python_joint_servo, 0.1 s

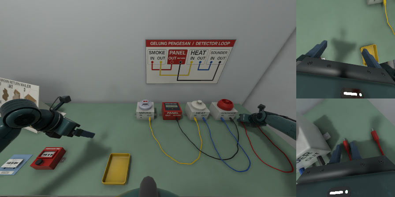R joints 66 55 -93 33 104 -26 -3, 595 -657 17, 59 -25 -76, -39 -92 0, 30. L joints 10 57 2 133 66 -95 13, 396 294 176, 42 -19 -89, -43 -90 0, 110. Torso joints 457. Base. Head 0 35. Camera 117 0 542, 82 0 -57, 0 -100 0
right.servo_j([1.152, 0.958, -1.619, 0.568, 1.815, -0.457, -0.047])
right.gripper.move(0.030)
left.servo_j([0.182, 0.995, 0.036, 2.320, 1.151, -1.652, 0.226])
left.gripper.move(0.110)
torso.move(0.457)
base.move(0.000, 0.000, 0.000)
head.move(0.001, 0.609)

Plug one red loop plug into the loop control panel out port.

right.servo_j([1.151, 0.956, -1.617, 0.566, 1.815, -0.456, -0.048])
right.gripper.move(0.000)
base.move(0.000, 0.000, 0.001)
head.move(0.003, 0.609)
